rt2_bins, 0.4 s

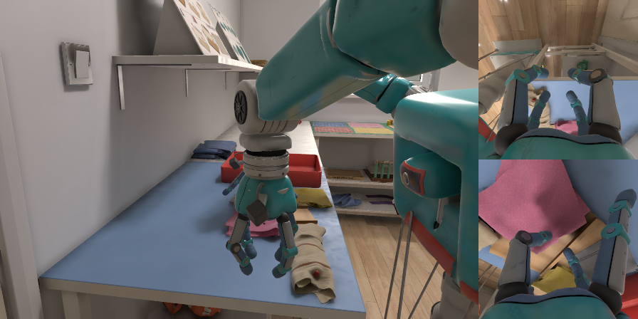R 458 -192 56, 1 1 -100, 2 -100 -1, 29, tips 0 -21 123, 92 0 112, 0 21 123, -92 0 112. L 424 224 120, -1 1 -100, 74 67 0, 43, tips 0 29 123, 28 0 123, 0 -28 123, -28 0 123. Base. Camera 405 646 371, 12 -96 -24, -99 -13 0

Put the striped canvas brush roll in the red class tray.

0 117 149 160 128 128 170 196 128 128 128 128 128 128 128 128 128 128 128 128 128 128 128 128 128 128 166 128 128 128 128 128 128 128 128 128 128 128 128 128 128 128
